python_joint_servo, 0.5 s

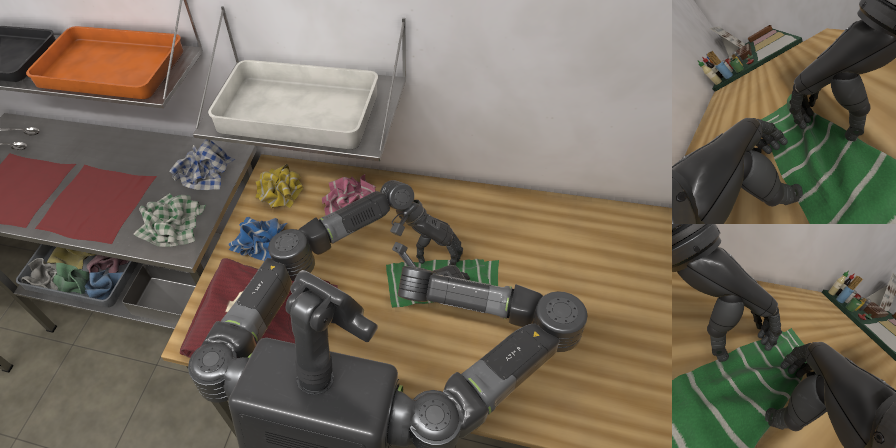R joints 108 43 -95 129 55 -106 135, 493 -182 30, 18 10 -98, 65 -75 4, 63, tips 15 8 124, 21 86 125, 4 86 125, -13 86 122, -27 89 109. L joints 101 -6 -82 42 116 -70 -42, 575 -155 30, -21 -5 -98, -4 100 -5, 63, tips 15 -8 125, 21 -86 125, 4 -86 125, -13 -86 122, -27 -89 109. Torso joints 134. Base. Camera -302 -254 1293, 58 24 -78, 27 -96 -10
right.servo_j([1.893, 0.746, -1.664, 2.248, 0.954, -1.856, 2.348])
right.gripper.move(0.063)
right.move_thumb(0.015, 0.008, 0.124)
right.move_index(0.021, 0.086, 0.125)
right.move_middle(0.004, 0.086, 0.125)
right.move_ring(-0.013, 0.086, 0.122)
right.move_little(-0.027, 0.089, 0.109)
left.servo_j([1.756, -0.102, -1.425, 0.730, 2.028, -1.230, -0.737])
left.gripper.move(0.063)
left.move_thumb(0.015, -0.008, 0.125)
left.move_index(0.021, -0.086, 0.125)
left.move_middle(0.004, -0.086, 0.125)
left.move_ring(-0.013, -0.086, 0.122)
left.move_little(-0.027, -0.089, 0.109)
torso.move(0.134)
base.move(0.000, 0.000, 0.000)

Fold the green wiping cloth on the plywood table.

right.servo_j([1.873, 0.745, -1.698, 2.245, 0.918, -1.831, 2.363])
right.move_middle(0.004, 0.085, 0.125)
left.servo_j([1.729, -0.101, -1.428, 0.728, 2.015, -1.213, -0.752])
left.move_index(0.021, -0.085, 0.125)
left.move_little(-0.027, -0.088, 0.110)
